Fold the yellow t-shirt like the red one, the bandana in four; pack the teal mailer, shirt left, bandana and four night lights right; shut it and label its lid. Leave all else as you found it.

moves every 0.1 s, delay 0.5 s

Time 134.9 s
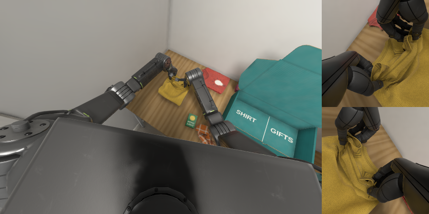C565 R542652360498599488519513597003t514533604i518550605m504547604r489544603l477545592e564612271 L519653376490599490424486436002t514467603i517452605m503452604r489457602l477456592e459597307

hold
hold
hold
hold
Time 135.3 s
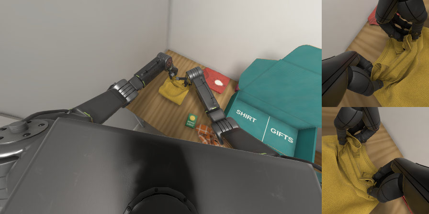C565 R543654362498599486520514597003t514533604i518550605m504547604r489544603l477545592e567610274 L520653377489599490425485436002t514467603i517452605m503452604r489457602l477456592e462595309

R499499498
L499499498
hold
hold
L499499499
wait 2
L500499499
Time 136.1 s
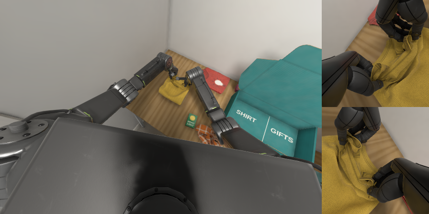C565 R543653362498599486520514597003t514533604i518550605m504547604r489544603l477545592e567610274 L520653377489599490425485436002t514467603i517452605m503452604r489457602l477456592e463595309

R501500501e505496505 L501500500
R502501503e507494507 L503501502501500500500
R504502505e507492509 L504502504501500499500
R504503506e506492509 L505503505
R504503506e505492509 L505503505501500499500
R503503505e505492509 L505502504502500499500
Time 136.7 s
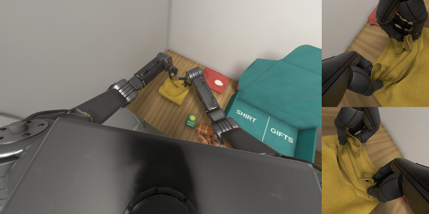C565 R543654362498599486520514597003t514533604i518550605m504547604r489544603l477545592e567610274 L520654377489599490425485436002t514467603i517452605m503452604r489457602l477456592e462595309

R504502505e504492508 L504501504
R503501504e502493507 L503501503502499499500
R503501503e500495506 L503500502e505491505
R501500502500500501500 L502500501501500499500
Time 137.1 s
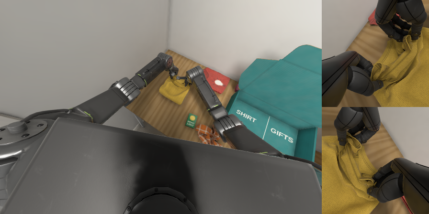C565 R544654364498599486520514597003t514533604i518550605m504547604r489544603l477545592e569608276 L521655379490599491425486436002t514467603i517452605m503452604r489457602l477456592e465594309

L500499500501500499500
hold
hold
hold
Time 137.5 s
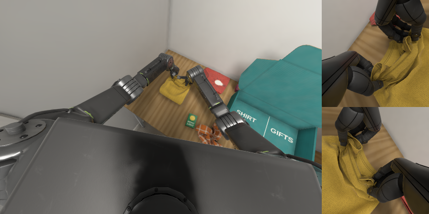C565 R545656365498599486520514597003t514533604i518550605m504547604r489544603l477545592e571606278 L523656381491599493425488435002t514467603i517452605m503452604r489457602l477456592e468591310

hold
L499499498
R500500499t501517493r501499500 Lt501486495i500508497m500504499
R500500500501501499500t500509497i499493498m500498500r501501500l500502500 L499499498500500499500t500489496i500507498m500503499
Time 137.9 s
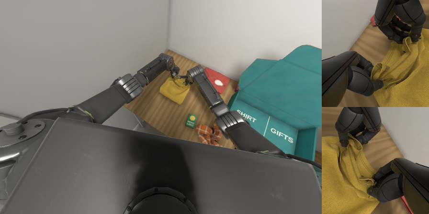C565 R546656366497599486519514597003t514533604i518550605m504547604r489544603l477545592e571605279 L524656381492599493425490435002t514467603i517452605m503452604r489457602l477456592e468590311

R500500500502501499500t499499500i499499500m500502501r500506500l500504500 L499499498501500498500t500491497i500506498m501502499r501500500l500499500
R500499500503500499500t499495501i499501500m500504501r500506499l500507500 Lt500496499i500503499m501500500r500497500l500496500
R500499500503500499500t499492500i500505500m500507500r500508499l500508500 L499499499502500498500t499505500i501496500m500495500r500491500l500493500
R501499500503500499500t499493500 L499499499502500498500t499507500i501494500m500494500r500491500l500491500
R500499500503500499500i500504500r500504500l500505500 L500499499502500497500t499508500m500495500r500492500l500493500
R500499500503500499500t500497500i500503500m500503500r500504500l500505500 L500499499502500497500t500507500i500494500m500495500r500494500l500493500
R500499501504500499500t500497500i500503500m500503500r500504500l500505500 L501498500502500497500t500505500m500496500r500495500l500494500
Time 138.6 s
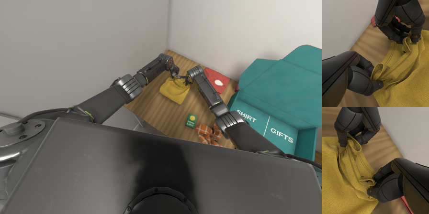C565 R546656366497599487520513597006t513531604i518550606m504549605r489548603l477548592e570605279 L524656381493600494424491435003t514468604i517452605m503452605r489456602l477455592e467591311

R502499503504500499500 L501498501503500497500
R504498505504500499500t500498500i500502500m500502500r500503500 L503497503503500497500t500502500i500498500m500498500r500497500l500497500
R505498508504500499500 L504497505504500496500
R506497510504500499500t500498500i500502500m500502500l500502500 L505496507504500496500t500502500i500498500m500498500r500498500l500498500
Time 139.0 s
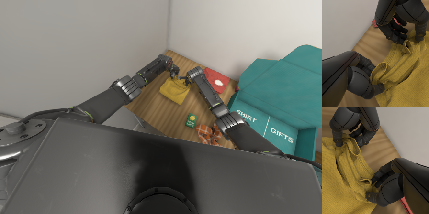C565 R546656367498600491520509597019t512523604i518555605m504555605r489554602l477556592e571606278 L524656382496600496424494435016t513475604i518446605m504446605r489446602l477446592e466592310

R506496510504500499500 L505495507504500495500
R505494507504500500500r500501500 L503493505504500496500
R503492503504500500500 L501491502503500496500
R501490498504500499500 L498488498503500497500
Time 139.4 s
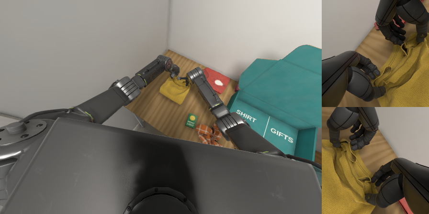C565 R547656368499600495520505598024t512521604i518558605m503558605r489559602l477560592e571606277 L525656383499600499424499435024t513479604i518442605m503442605r489441602l476440592e465593310

R500486493504500499500 L496485496
R500482489504500499500 L494482494502500498500
R500479485504500499500 L492480493
R499480485 L493481492
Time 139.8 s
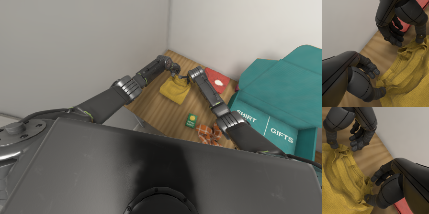C565 R549655372500600499520501598027t512519604i518559605m503559605r489560602l477562592e571605278 L527654386504600503424505435027t512480604i518441605m503440605r489440602l476439592e467592310

R499484487502500499500 L494485493
R499489492 L496490495500500499500
R500494496501500500500
R500497498
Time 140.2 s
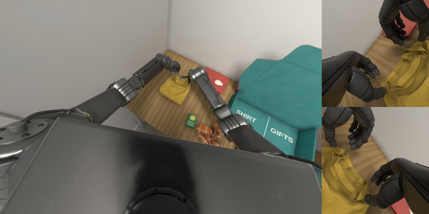C565 R549650370501600504520496598028t512519604i518559605m503559605r489560602l477562592e574606276 L526649385507600506424509435027t512481604i518441605m503440605r489440602l476439592e462594309

hold
hold
R500500499
R500504499e501503502 L499504499e501504501
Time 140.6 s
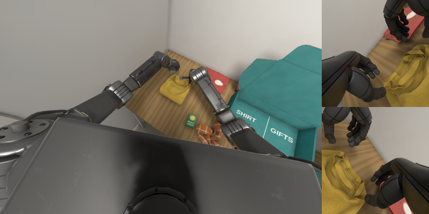C565 R549645367502600507520493598028t512519604i518559605m503560605r489560602l477562592e576608272 L524645383507600506425510435027t512481604i518441605m503440605r489440602l476439592e457597308

R500511499e501511502 L499511499e501511501
R500517499e501517502 L499517499e501517501
R499518499e499518502 L500517499e501518501
L500511499
hold
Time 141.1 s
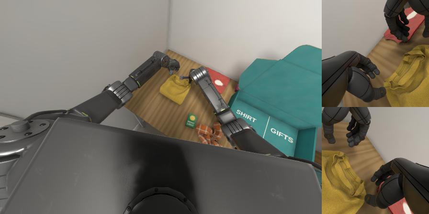C565 R549645366502600507520493598028t512519604i518559605m503560605r489560602l477562592e577608272 L524645383508599506425510435027t512481604i518441605m503440605r489440602l476439592e456597308

hold
hold
R500500499
hold
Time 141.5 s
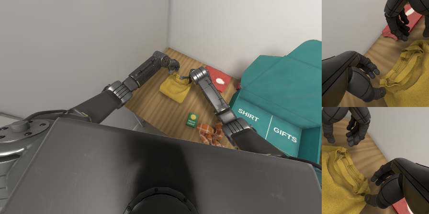C565 R549645366502600507520493598028t512519604i518559605m503560605r489560602l477562592e577607272 L524645383508599506425510435027t512481604i518441605m503440605r489440602l476439592e456596308

hold
R499499498r500499500l500499500 L499499498t500499500r500501500
R498499497t500502500i500497500m500497500r500498500l500498500 L498499496t501494500i500503500m500501500r500503500l500503500
R496499496t501504500m500499500r500497500l500497500 L497499494t500500501i500501500
R494500494t501509498i500495499m500498499r500495500l500495500 L497499492t500495500i500503500m500501500r500505500l501505500
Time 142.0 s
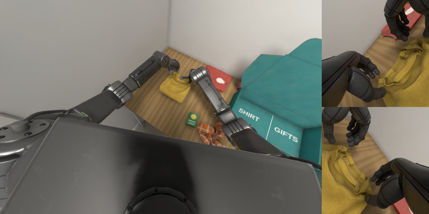C565 R549645366502600507520493598028t512519604i518559605m503560605r489560602l477562592e577608272 L524645383508599506425510435027t512481604i518441605m503440605r489440602l476439592e456597308

R493500493499499500500t500503500i500496500m500496500 L497499491t500500501m500501500r500502500l501502500
R492501493t500501500i500498500m500499500r500494500l500495500 L497500490500500501500t500496500i500504500m500504500r500505500l500505500
R493500494t500506499i500496499m500498500l500496500 L497500491t500496500i500504500r500504500
R493501494t500501501i500496500m500497500l501495500 L497501492t500495500i500504500m500504500r500506500l500505500
R495501495499499500500t500502501i500496500m500496500r500496500l501495500 L498501493t500495500i500504500m500504500r500505500l500505500
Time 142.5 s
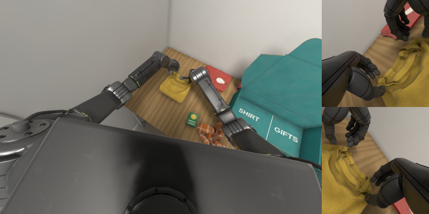C565 R549645366502600507520493598025t512520604i518558605m503558605r489559602l476561592e577608272 L523645383508599506425510435023t513478604i518442605m503441605r489442602l476440592e455598308

R495501496t500501501i500497501m500496501r500496500l500494500 L499502494t500496500i500505500m500504500r500506500l500505500
R497502498t500504500i500496500m500496500r500495500l500494500 L500502495t500495500i500505500m500504500r500506500l500505500
R498504499t500505500i500495500m500495500r500495500l500495500 L500504497t500495500i500505500m500504500r500505500l500506500
R499508500t500505500i500494500m500495500r500495500 L501507498t500495500i500505500m500504500
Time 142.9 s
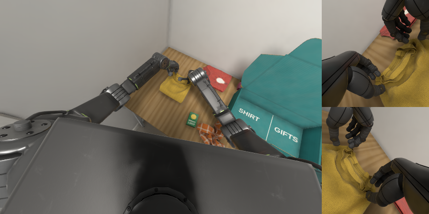C565 R546645364502600506519494598016t513526604i518553605m503556605r489552602l476554592e576609271 L523645380507600506425510435017t513475605i518446605m503444605r489447602l477446592e453599306

R499511501t500505500i500495500m500495500 L501511499t500495500i500505500m500504500
R500513502t500505500m500495500 L502514500i500504500m500504500
R500513502t500504498i499496498m500498499 L502513501501500499500m500504500
R501510503t501512495i499492497m500497498 L502510502502500498500t500497499m500501500
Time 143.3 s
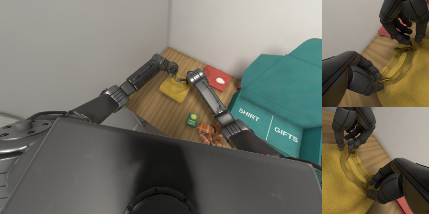C565 R545646363501600505519495598008t513529605i518548606m503551605r489547602l477547592e576609271 L522646378507600506425509435006t513469605i518452605m504449605r489454603l476452592e452601305

R502506505501500500500m500497498 L503506503503500497500t501490497i499506498m500501499r500504500l500503500
R505503508502500500500t501504499i500496499m500499500 L505503506504500496500t501483494i499510496m500502498l500504500
R507501510t501506498i499493497m500499500r500496500l500496500 L507502509504500495500t503476490i498514494m500504498
R509501513502500500500t502514495i499489496m500497499 L509501512505500495500
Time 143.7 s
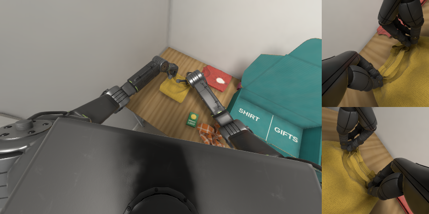C565 R544649363501600505519495598000t513534605i518543606m503544605r489543602l477544592e575609271 L523649378507600506424509435000t513465605i518456606m504454605r489457602l476456592e453601305

R510501514t503521491i498487494m500495498 L509501514505500495500m500505498
R510501514502500500500 L509500513505500495500i495507497r500501500
R509500513502500500500 L509500512504500494500t502486493m501505498
R508500513503500499500i496493497 L509500512504500494500i496509495
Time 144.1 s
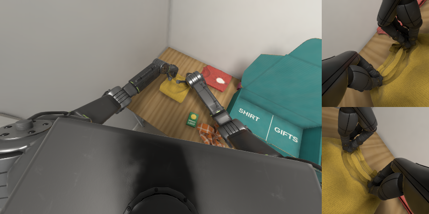C565 R545652365501600506518494598000t512536604i518543606m503543604r489542602l477544592e574609271 L524652380510599509425513436000t512462605i518457606m503456604r489460603l476459592e455601304

R508500513m501495498 L509500512505500495500i499512495
R508501513503500499500 L509500512505500495500
R508501513 L508500511505500495500
R507501511503500500500 L506500510505500495500
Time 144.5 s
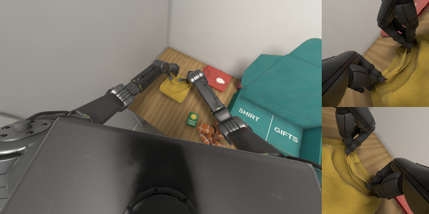C565 R548653370501600507518493598000t512544602i521537604m503542605r489539602l477540592e574608274 L527653384516598514426521437000t512454602i520461605m503456604r489461602l476460592e459599306

R506499509503500500500i495492496 L505500507504500496500
R504498505 L503499504503499497500
R502497501 L501496501
R501493498501500499500 L497490500e487504502
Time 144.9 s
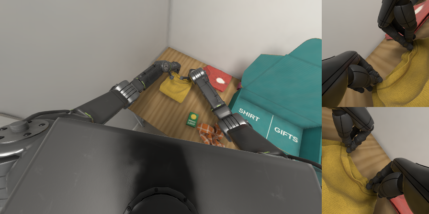C565 R551653375502599510518490598000t512545601i521537604m503542605r489539602l477540592e573606277 L530653389522596518427529438000t510454602i516459605m503455605r489462602l476460592e465595308

R500488495t501501500i497500500m501498499r500501500 L496485497500500502500t503498498i500505498m501503499r500496500l501496500e473509503
R500482493t500497502i497502500m501499500r500504500l500503500 L495481493499501502500t502504500i502501500m500501500e464510504
R499477492t500494503i498503501m501500500 L496479489498501502500t501506500i502500500m500500501e464507504
R499475490t500494502m499500500 L494477489497500502500t500504500i502499500e466505504
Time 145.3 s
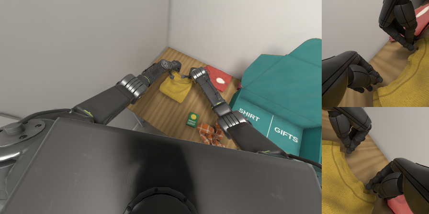C565 R553653378502599512518487598000t512545601i521537604m503542605r489539602l477540592e572605279 L532654393527594522428535439000t510455602i517459605m503455605r489462602l476460592e473589310

R499476490i501502500 L493477490i501499500
R499481491t499494501 L494481491498500501500t499502500
R498487493 L495486493i501498501
R499493495 L497491495i502498501
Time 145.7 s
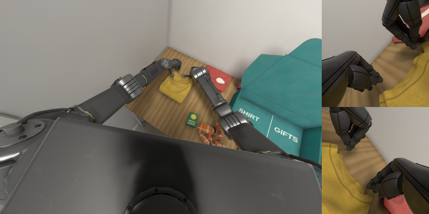C565 R554650378503599514518486597000t512543602i519540605m503542605r489540602l477541592e574605278 L532650394526594523429535439000t511456602i518460605m503456605r489459602l477458592e467591311

Rt499496501i501502501 Lm499498501
Lt498502500i502498501
Rt499497501
Ri501502501
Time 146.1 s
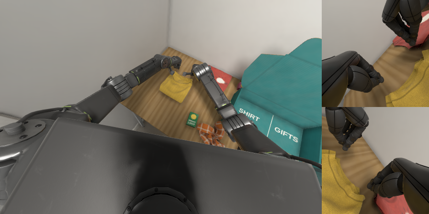C565 R553642375503599514518486597000t511542603i519540605m502542605r489542602l477543592e577605276 L530643391524595521428532438000t511458601i519462604m503457605r489458602l477456592e456592312

Rt498496501 Li501498501
Lm500499501
Rt498496500
hold
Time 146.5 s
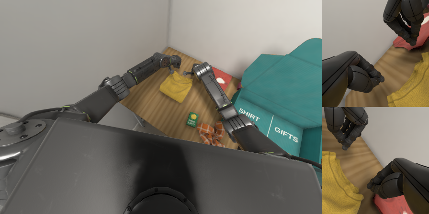C565 R553641374503599514518486597000t511542602i520540605m502542605r489542602l477543592e578605275 L530641390524595520428531438000t511458600i521461605m502457605r489458602l477456592e454592312

Rt498497500i501501500
Lm501499500
R499496499e502494502 L500496499e503495501
R499489499e502488502 L500489499e503489501
R500480499e501480502 L500480498e502481501
R500471499e500475502 L499472498500500501500e501475501
R500468499i501502501e500472502 L499468498e500472501
R499469499e500472502 L499468498e501472501
R499471499i501502501e499472502 L500471498e501472501
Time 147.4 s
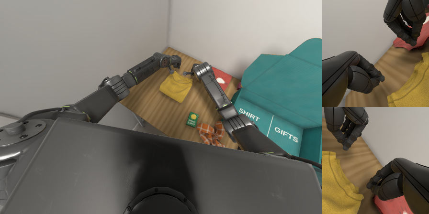C565 R553641374503599513518486597000t511541601i520539604m502542605r489542602l477543592e578605275 L530641390524595520428531438000t512458600i521460605m503456605r489458602l477456592e454592312

R499472499e499473501 L500473498e502473500
R500473499t497498500e499473501 L499474498e502473500
R500476499e498473501 L499476498e504473500
R500483499e498477500 L499483498e505477500
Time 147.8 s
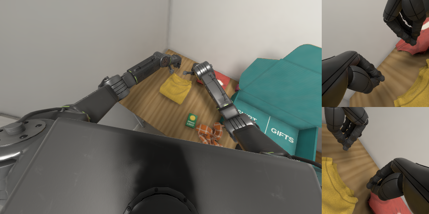C565 R553640374503599513518486597000t511541601i520540605m502542605r489542602l477543592e578605276 L530640390523595520428531438000t512458600i521460605m503456605r489458602l477456592e454592312

hold
Rt497498501
Li500499500
L500498499m501500500
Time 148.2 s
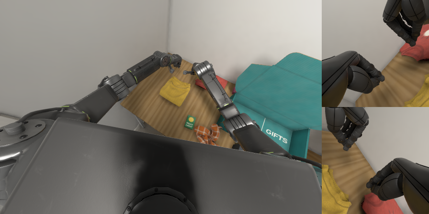C565 R553639374503599513518486597000t511541601i521541605m502542605r489542602l477543592e578605276 L530639390523595520427531438000t512458600i521460605m503456605r489458602l477456592e454592312

hold
hold
B499500499
Lt497502500 B492502493
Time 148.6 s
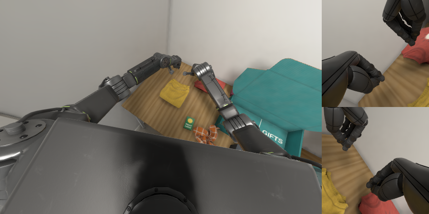C565 R553641374503599514518486597000t511541601i521541605m502541605r489542602l477543592e578605276 L529641390523595520427531438000t512458600i521460605m503456605r489458602l477456592e454592312

B479506482
B464511470
B452515461
R497495493501500500500 B445518456
